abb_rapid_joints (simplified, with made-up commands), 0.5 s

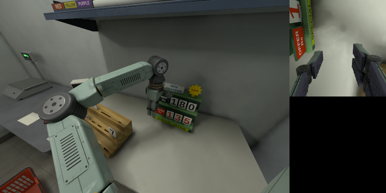R joints -21 107 70 107 67 103 54, 576 -257 990, 0 0 -100, -56 83 0, 50. Torso joints 605. Base. Camera 236 -38 1353, 75 -36 -56, -43 -90 0
MoveAbsJ [-21.0,107.3,70.0,107.4,67.2,102.9,53.9], v10, fine, tool0;
g_MoveTo 50.0;
Set_torso [604.9];
Set_base [0.0,0.0,0.0];

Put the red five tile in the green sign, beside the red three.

Stop;
